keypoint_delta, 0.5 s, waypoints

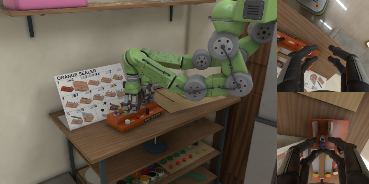R 30 620 1404, 0 100 0, 71 0 -70, 26, tips 18 -21 147, 18 21 147, -18 8 146, -18 -6 146. L -29 555 1129, 0 100 0, -32 0 -95, 28, tips 18 22 147, 18 -22 146, -18 -22 147, -18 22 147. Base. Camera 716, 0 38 92, 100 1 0

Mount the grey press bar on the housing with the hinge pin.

R538450503490500494513500509t500499500i500501500m500515501r500483501 L500500499498500497502500505t500501500i500500500m500499500r500501500 B500500500
